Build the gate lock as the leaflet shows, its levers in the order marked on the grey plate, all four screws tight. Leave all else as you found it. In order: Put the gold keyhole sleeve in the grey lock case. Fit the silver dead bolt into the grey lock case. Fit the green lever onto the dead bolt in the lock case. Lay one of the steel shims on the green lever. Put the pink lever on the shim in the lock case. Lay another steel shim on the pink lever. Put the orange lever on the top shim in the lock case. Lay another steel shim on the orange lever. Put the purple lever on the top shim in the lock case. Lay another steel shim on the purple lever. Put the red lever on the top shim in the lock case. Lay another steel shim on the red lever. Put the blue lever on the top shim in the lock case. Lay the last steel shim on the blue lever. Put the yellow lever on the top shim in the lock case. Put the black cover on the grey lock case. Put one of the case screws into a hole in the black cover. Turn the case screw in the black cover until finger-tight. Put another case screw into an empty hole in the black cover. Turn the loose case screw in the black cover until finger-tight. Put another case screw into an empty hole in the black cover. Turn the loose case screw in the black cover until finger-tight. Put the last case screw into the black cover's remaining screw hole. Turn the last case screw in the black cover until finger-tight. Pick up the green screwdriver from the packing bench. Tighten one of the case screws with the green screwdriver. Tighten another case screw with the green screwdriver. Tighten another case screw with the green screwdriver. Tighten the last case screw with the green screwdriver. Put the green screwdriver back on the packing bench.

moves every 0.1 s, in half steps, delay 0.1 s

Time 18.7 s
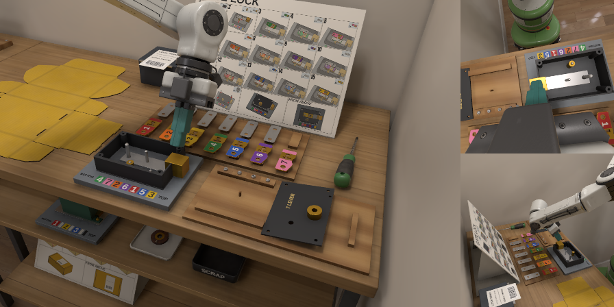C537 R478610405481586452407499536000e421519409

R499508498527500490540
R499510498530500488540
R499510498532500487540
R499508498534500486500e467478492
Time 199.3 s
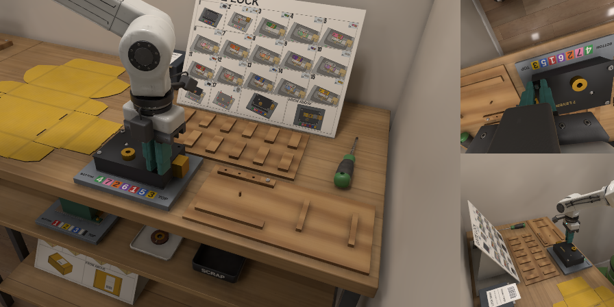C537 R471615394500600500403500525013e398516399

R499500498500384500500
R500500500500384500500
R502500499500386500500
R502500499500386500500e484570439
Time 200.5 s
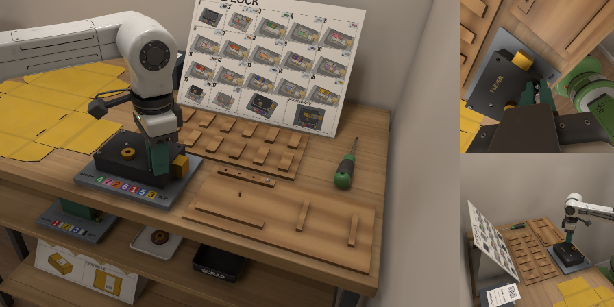C537 R471615394500600500556500417013e393553365

R500500500501384502500
R500500500501386502500
R499500498500386500500
R500500500500384500500e556552430
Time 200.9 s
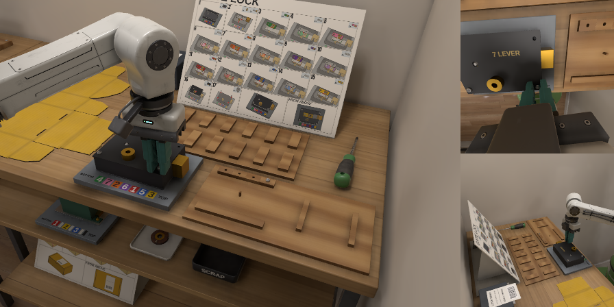C537 R471615394500600500599500487013e400566350

R502500499500384500500
R502500499500386500500
R500500500501386502500
R500498500500384500500e555526456
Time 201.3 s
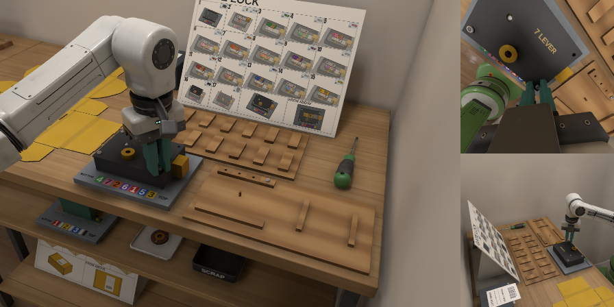C537 R471616394500600500568500573013e415577334

R500498500500384500487
R500500500500386500500
R500500500500392500500e537512477
R500500500500428500500
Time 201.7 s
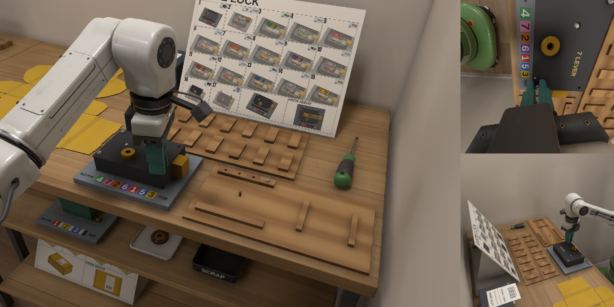C537 R471615394500600500501500600009e422580329

R500500500500470500500
hold
hold
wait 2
R500500500500548500500
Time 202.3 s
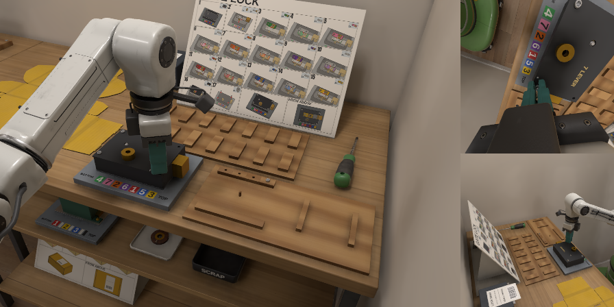C537 R471615394500600500479500598008e426581327

R499500498500594500500e471492518
R499500498500614500500
R499500498501616502500e458484531
R499500498501616502500
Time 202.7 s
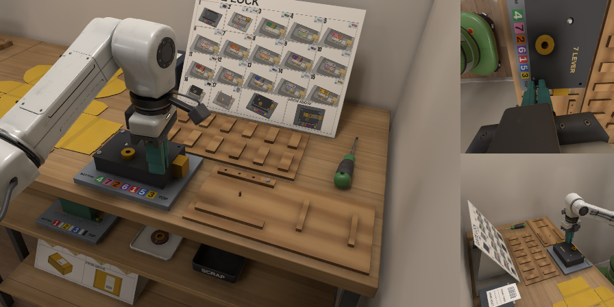C537 R471615394500600500532499595008e420579330

R499500498498616501500
R499500498498616501500e444466551
R499500498499616503500
R499500498501616502500
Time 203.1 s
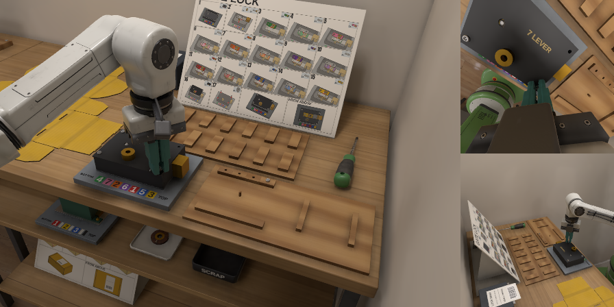C537 R471615394500600501596499529008e406571342

R499500498498616501500
R499500498498616501500e453446569
R499500498501616502500
R499500498501616502500
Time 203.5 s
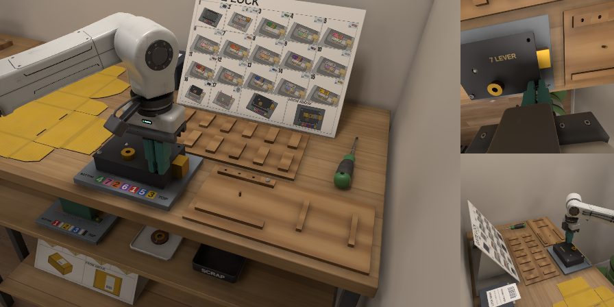C537 R471616394500600500590500457008e398563353

R497498499499616503500
R497498499499616503500
R497498499501616502500e485434568
R497498499500616500500
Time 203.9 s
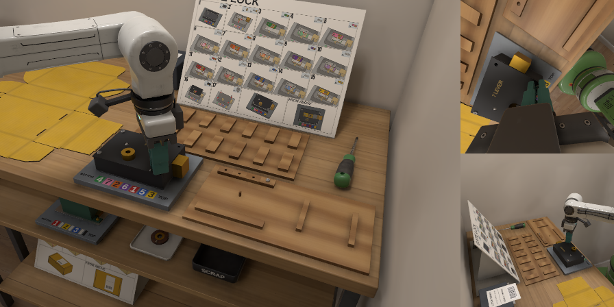C537 R471616394500600500527500404008e392549369

R497498499501616502500
R497498499501616502500
R497498499501616502500
R497498499501616502500
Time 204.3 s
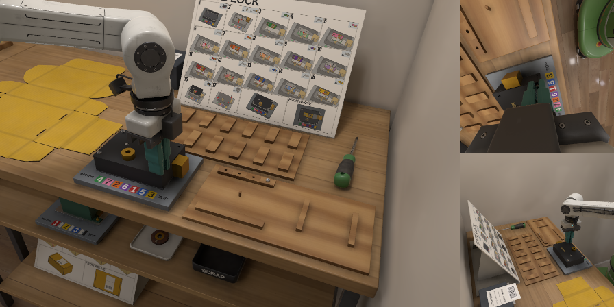C537 R471616394501600500437501422008e392531386

R497498499501614502500
R497498499499614503500e525438553
R497498499499616503500
R498498501501616502500
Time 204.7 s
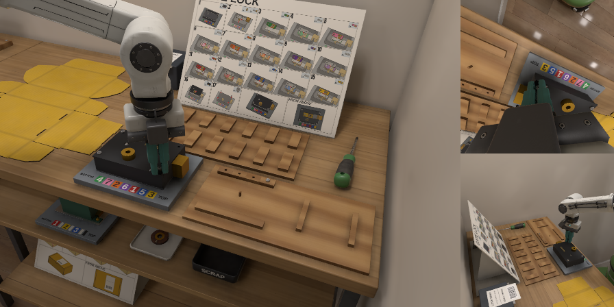C537 R471616394500600500401500485008e396521395

R498498501500616500510
R498498501500616500506
R498498501501600502500
R498498501501522502500
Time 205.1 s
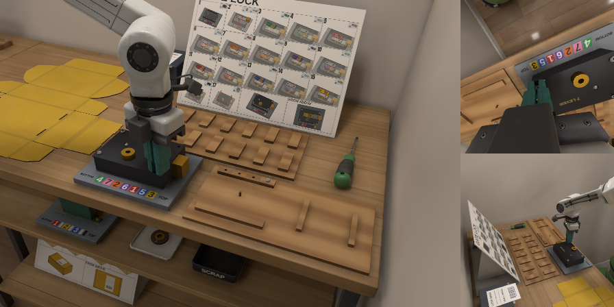C537 R471616394500600500423500564008e404508405

R500498500500436500500
R499498498500392500500
R499500498500384500500
R499500498500384500500
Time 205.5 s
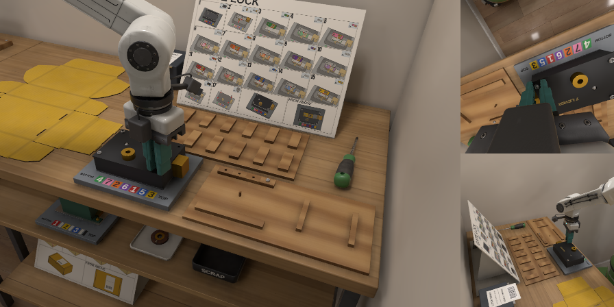C537 R471615394500600500410500545014e402511403

R499500498500384500500e462568446
R500500500501386502500
R500500500501386502500
R500500500502384499500
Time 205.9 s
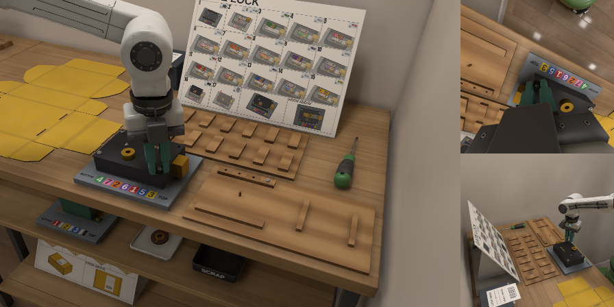C537 R471615394500600500412500453014e393528389

R500500500502384499500
R500500500500384500500
R502500499500384500500e498572433
R500500500500384500500
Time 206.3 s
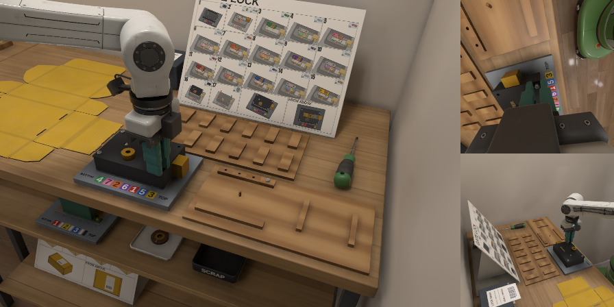C537 R471615394500600500477500403014e391543375

R500500500500386500500
R500500500500386500500
R501500497501384502500
R500500500501384502500e535566427
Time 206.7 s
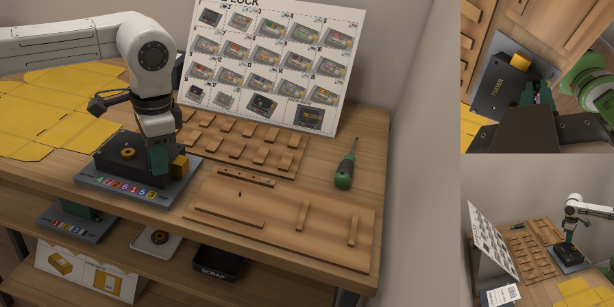C537 R470615394500600500558500418014e394557361

R500500500500386500500
R500500500500386500500
R502500499500384500500
R502498499500384500500
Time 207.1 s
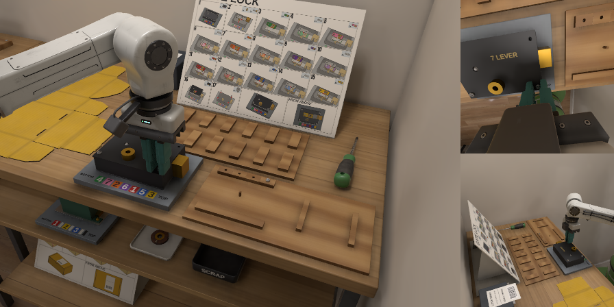C537 R470616394500600500598500478014e401566349

R500498500500386500500e560544437
R500500500500386500500
R500500500500384500500
R500500500500384500500
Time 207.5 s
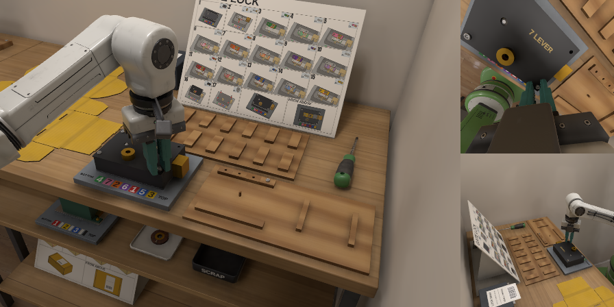C537 R471615394500600500581500559014e413575336

R500500500500386500486e549522465
R500500500500386500500
R500498500500392500500
R500498500500432500500
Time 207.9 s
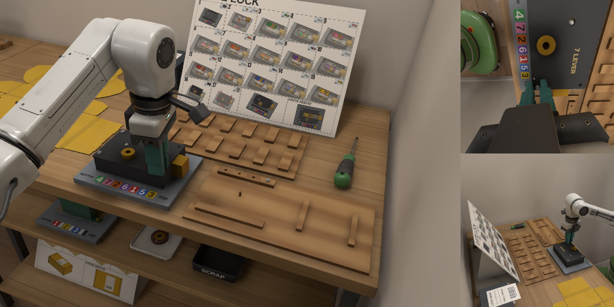C537 R471616394501600500509500600014e423580329

R502500499500474500500
hold
hold
hold
